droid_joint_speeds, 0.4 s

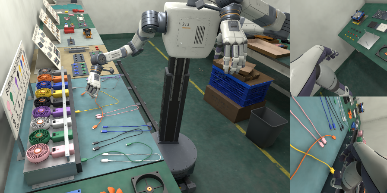R joints -47 11 57 118 68 -52 -79, 206 -562 91, 20 -47 -86, 93 36 2, 14, tips 17 26 106, 17 66 107, 7 43 74, -10 40 66, -21 39 59. L joints 104 12 -74 81 66 -97 64, 607 -16 498, 0 0 -100, -100 0 0, 96, tips 15 12 123, 21 -106 124, 4 -106 125, -13 -107 122, -28 -104 102. Torso joints 792. Base. Camera 1285 -321 791, -84 6 -54, 4 100 5

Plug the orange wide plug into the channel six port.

[0.34, 0.28, -0.41, -0.13, -0.18, 0.03, -0.16, 0.87, -0.001, -0.005, 0.003, -0.001, 0.007, 0.004, -0.001, 0.000, 0.005, -0.001, 0.000, 0.005, 0.000, 0.000, 0.004, 0.00, 0.00, 0.00, 0.00, 0.00, 0.00, 0.00, 0.00, 0.000, 0.000, 0.000, 0.000, 0.000, 0.000, 0.000, 0.000, 0.000, 0.000, 0.000, 0.000, 0.000, 0.000, 0.000, 0.001, 0.000, 0.000, 0.000]
